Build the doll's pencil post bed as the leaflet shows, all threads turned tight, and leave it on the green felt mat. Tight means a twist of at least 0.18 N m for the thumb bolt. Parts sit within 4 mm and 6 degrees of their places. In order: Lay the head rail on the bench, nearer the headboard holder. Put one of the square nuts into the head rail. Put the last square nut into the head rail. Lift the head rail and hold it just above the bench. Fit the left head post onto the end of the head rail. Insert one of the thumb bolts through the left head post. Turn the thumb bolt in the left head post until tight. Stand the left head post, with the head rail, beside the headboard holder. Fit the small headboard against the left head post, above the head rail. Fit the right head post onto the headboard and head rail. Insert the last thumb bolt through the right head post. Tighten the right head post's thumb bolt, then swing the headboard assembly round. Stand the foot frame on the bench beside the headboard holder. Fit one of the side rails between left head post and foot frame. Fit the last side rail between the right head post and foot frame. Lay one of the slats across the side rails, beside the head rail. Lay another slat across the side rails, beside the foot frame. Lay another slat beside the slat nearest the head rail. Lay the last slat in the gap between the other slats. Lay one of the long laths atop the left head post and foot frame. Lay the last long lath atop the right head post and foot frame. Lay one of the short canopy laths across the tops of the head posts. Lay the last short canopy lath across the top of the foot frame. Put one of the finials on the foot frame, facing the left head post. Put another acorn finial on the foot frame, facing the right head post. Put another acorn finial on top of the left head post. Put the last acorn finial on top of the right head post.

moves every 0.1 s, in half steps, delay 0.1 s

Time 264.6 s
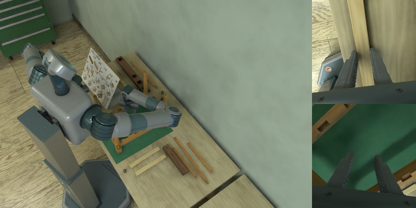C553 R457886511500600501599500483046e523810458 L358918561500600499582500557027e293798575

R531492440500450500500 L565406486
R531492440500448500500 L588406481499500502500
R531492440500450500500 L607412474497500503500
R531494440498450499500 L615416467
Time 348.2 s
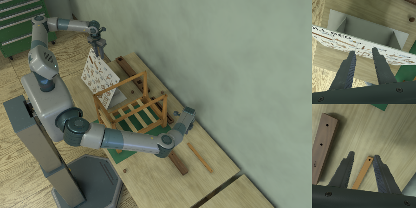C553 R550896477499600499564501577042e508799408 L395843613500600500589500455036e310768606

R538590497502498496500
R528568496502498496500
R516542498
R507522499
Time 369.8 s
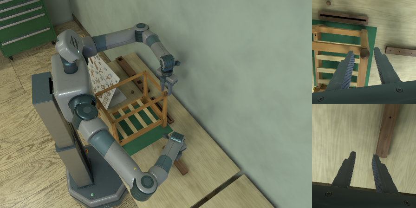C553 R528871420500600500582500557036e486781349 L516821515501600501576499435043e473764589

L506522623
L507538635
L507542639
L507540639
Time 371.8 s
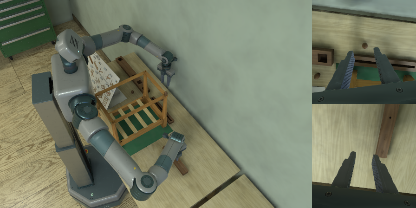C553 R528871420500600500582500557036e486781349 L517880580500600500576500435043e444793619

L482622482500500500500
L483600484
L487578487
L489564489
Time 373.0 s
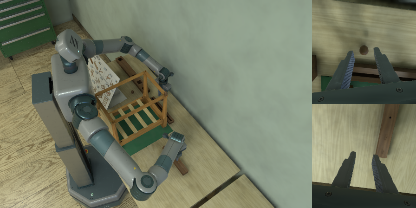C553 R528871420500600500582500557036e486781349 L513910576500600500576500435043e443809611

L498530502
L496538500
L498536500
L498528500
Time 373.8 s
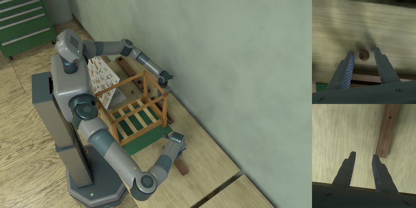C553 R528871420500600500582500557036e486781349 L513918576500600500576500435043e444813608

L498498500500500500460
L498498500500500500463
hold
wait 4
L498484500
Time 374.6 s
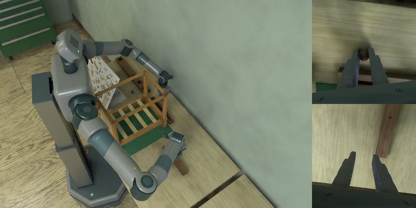C553 R528871420500600500582500557036e486781349 L513918576500600500576500435020e444813608

L498468502
L500434504
L501406506
L505380509
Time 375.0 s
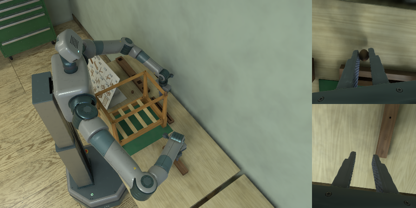C553 R528871420500600500582500557036e486781349 L513912576500600501576500435020e444811610

L509366511
L513360515
L513356515
L513356515
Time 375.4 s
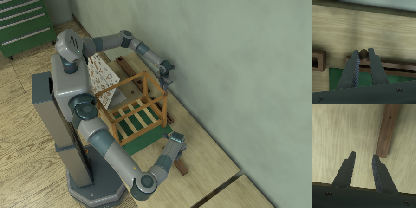C553 R528871420500600500582500557036e486781349 L515891578500600500576500435020e443800616

L513356515
L512356517
L513356515
L509354515
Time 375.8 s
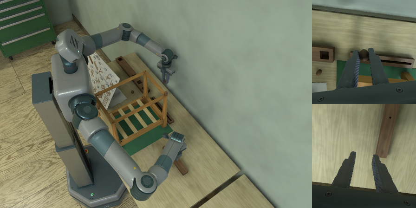C553 R528871420500600500582500557036e486781349 L518868580500600500576500435020e444789621

L505354513
L499354510
L489356505e499424512
L472360499
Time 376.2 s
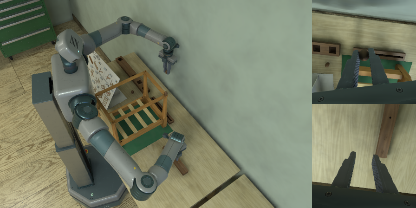C553 R528871420500600500582500557036e486781349 L519844582500600500576500435020e444777623

L453370491
L422394478
L397420464
L380442452
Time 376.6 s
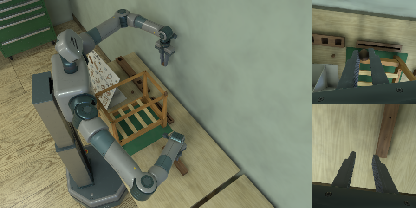C553 R528871420500600500582500557036e486781349 L511824580501600501576500435020e441766627

L377450444
L377454438
L385460437
L405486445e485490511
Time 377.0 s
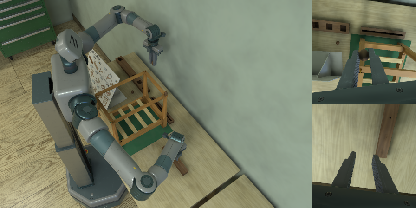C553 R528871420500600500582500557036e486781349 L492816571501600501576500435020e434762632

L430516457498500502500
L456534476
L477536488
L492524497
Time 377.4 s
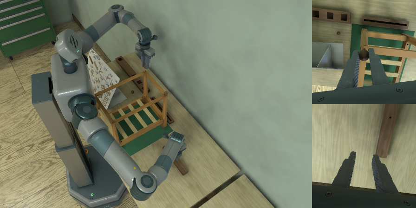C553 R528871420500600500582500557036e486781349 L481818565500600500576500435020e432761633

hold
hold
hold
hold
hold
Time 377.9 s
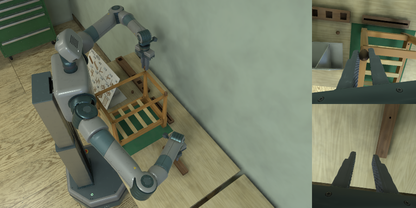C553 R528871420500600500582500557036e486781349 L481820564500600500576500435020e432763633

L498500500
L498502500502500498500
L498504498
L496506498502500496500
L496510500502500498500
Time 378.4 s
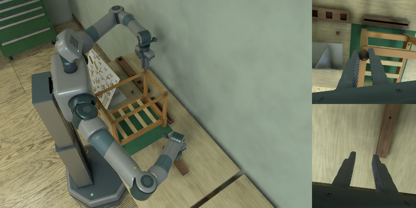C553 R528871420500600500582500557036e486781349 L481821564501600501576500435020e432763633

L496514500
L498516502
L498516500
L498516502
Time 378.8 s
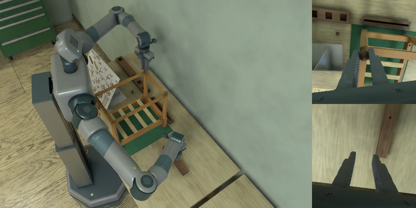C553 R528871420500600500582500557036e486781349 L481823564501600502576500435020e432765633

L498514500
L496510500
hold
hold
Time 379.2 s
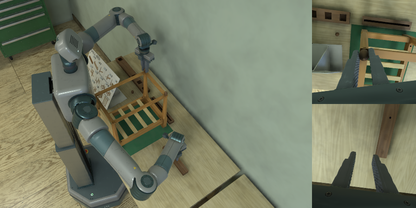C553 R528871420500600500582500557036e486781349 L481825564501600502576500435020e432766633

hold
L498500502
hold
L498500502500500500517
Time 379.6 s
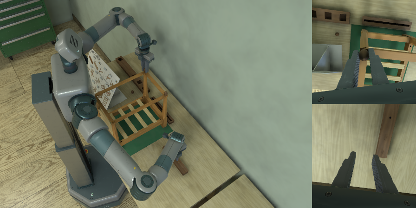C553 R528871420500600500582500557036e486781349 L481825564501600502576500435020e432766633

hold
hold
hold
R496502500500500500508 L498492500
R492510501 L496478500
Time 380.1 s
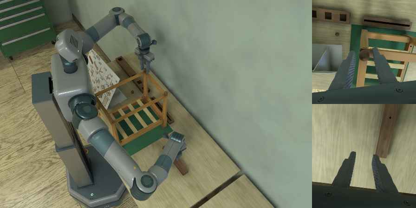C553 R528871420500600500582500557036e486781349 L481825564501600502576500435037e432766633

R484528500 L495462510
R474550502 L491448533
R464574503 L486448567
R453592504 L480466603
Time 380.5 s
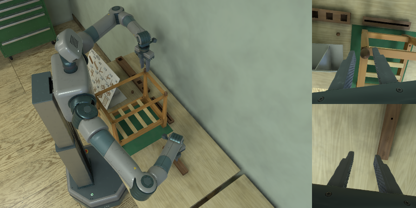C553 R526875420500600500582500557044e485782349 L481821565501600502576500435037e431764633

R447604505 L474488628e395496548
R445606505 L468506642e383504549
R449600505 L466514645e381504543
R457586504 L464520643500500500500
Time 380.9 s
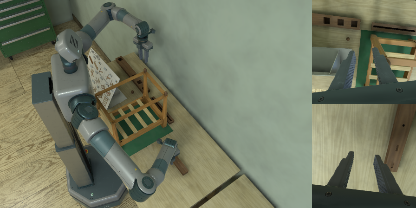C553 R518891420500600500582500557044e484789350 L477817584501600501576500435037e416762641

R466568501 L463530639
R476548500 L459544633500500502500
R484530500 L458560627
L457578614
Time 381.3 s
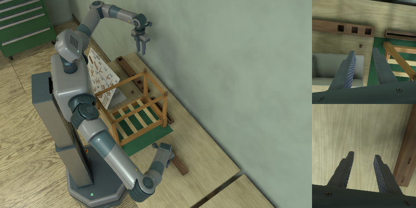C553 R513903421500600500582500557044e483796352 L472822606501600500576500435037e397764646

L460586599
L464586579500500500500
R498500500 L470574559
L478556540
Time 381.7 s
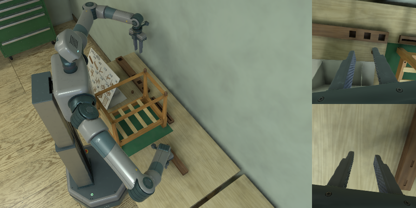C553 R512905421500600500582500557044e483797352 L466835624500600500576500435037e384768647

L486536523
hold
L496506504
hold
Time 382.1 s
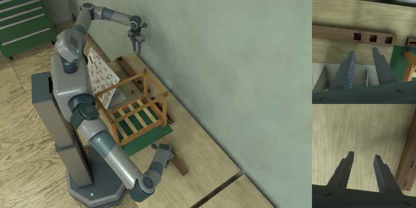C553 R512906421500600500582500557044e483797352 L463843629500600500576500435037e380769647

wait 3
R498498498
R498500496 L498498496
L499496494
R498500496
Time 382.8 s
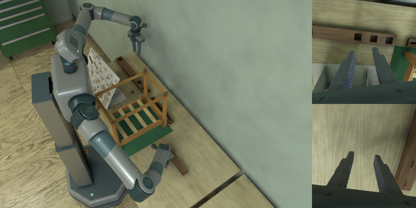C553 R512906421500600500582500557044e483797352 L463843629500600500576500435037e380769647

hold
hold
hold
Re506494503
R498490500e506486503 L498490500e506486501
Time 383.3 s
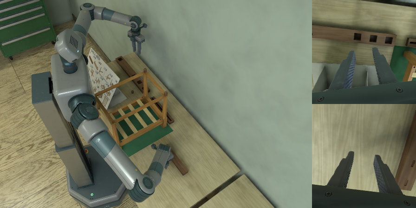C553 R512906421500600500582500557044e483797352 L463843629500600500576500435037e380769647

R500472500e504470502 L498474500e506470501
R500452500e502454502 L498454500e506452501
R498440498e502442500 L498440498e506444501
R498438498e502442500 L498436498e506444501
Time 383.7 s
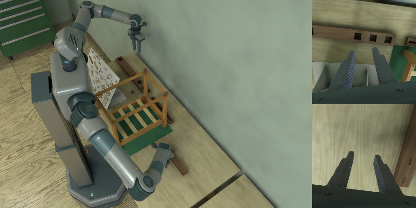C553 R512901421500600500582500557044e484793352 L463838629500600500576500435037e380765647

R498444498e502448502 L498444498e506448501
R498460500e502460504 L498460500e506460501
hold
hold
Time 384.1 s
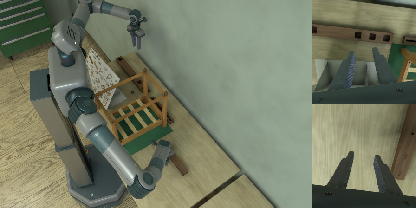C553 R512893420500600500582500557044e484784352 L463830629500600500576500435037e380757647

hold
hold
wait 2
B493502500
L498498498 B482506500
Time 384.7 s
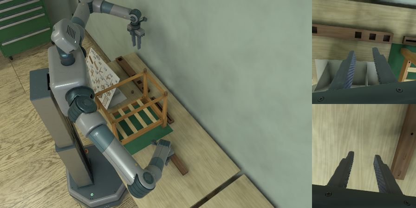C553 R512892421500600500582500557044e484783352 L463830629500600500576500435037e380755647

B469510500
B457514500
B448517500
B441519500
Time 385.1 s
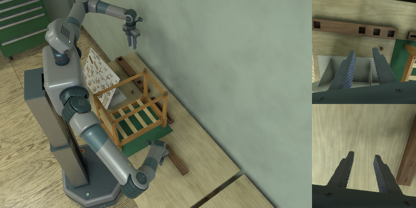C553 R500893421499600500583500557044e471782352 L452830629499600500576500435037e367755648

B439520501
B439520501
B442518500
B448516500
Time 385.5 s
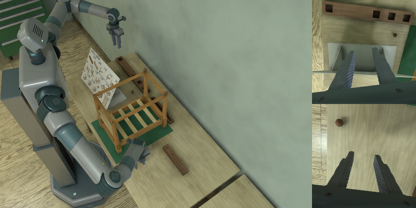C553 R473892422500600500582500557044e445783353 L423830630500600500576500435037e341755648

B456514500
B467511500
B479507500
R504502498
